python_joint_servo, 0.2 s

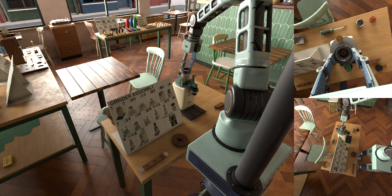R joints 48 28 24 95 -8 51 -23, 513 -260 298, 17 0 -99, 0 -100 0, 59. Torso joints 424. Base. Camera -136 486 734, 68 -46 -57, -58 -82 -3
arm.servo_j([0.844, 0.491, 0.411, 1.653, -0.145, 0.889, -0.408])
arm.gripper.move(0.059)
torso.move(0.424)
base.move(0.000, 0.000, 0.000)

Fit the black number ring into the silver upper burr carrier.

arm.servo_j([0.843, 0.495, 0.408, 1.663, -0.147, 0.875, -0.407])
arm.gripper.move(0.049)
